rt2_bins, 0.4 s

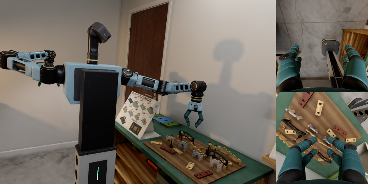R -333 -504 217, 0 0 -100, 70 72 0, 25, tips 19 -20 131, 19 22 131, -19 22 132, -19 -21 132. L 449 208 309, 0 0 -100, 0 -100 0, 112, tips 19 66 131, 19 -66 131, -19 -66 131, -19 66 131. Base. Camera -1087 314 567, 85 -49 -18, -48 -87 9

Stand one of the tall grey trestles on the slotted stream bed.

0 123 129 118 126 127 184 215 128 131 127 128 125 127 128 125 127 128 131 127 128 128 128 128 128 128 0 128 128 128 128 128 128 128 128 128 128 128 128 128 128 128
